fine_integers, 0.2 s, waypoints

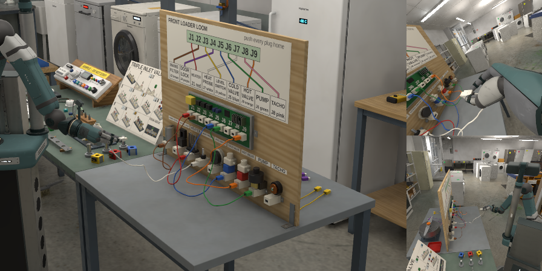R 193 524 253, -33 86 -38, 93 36 -1, 4, tips 15 33 124, 16 60 125, 7 45 63. Base. Camera 2280 821 995, -94 1 -33, 1 100 -1
19254,52424,25282,-11607,-16836,-7704,435,1492,3317,12442,1604,6038,12539,663,4466,6320,0,0,0

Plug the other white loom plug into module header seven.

20118,60666,25984,-11659,-16897,-7784,0,1634,4911,11926,1747,4606,12048,661,4474,6321,2,0,3
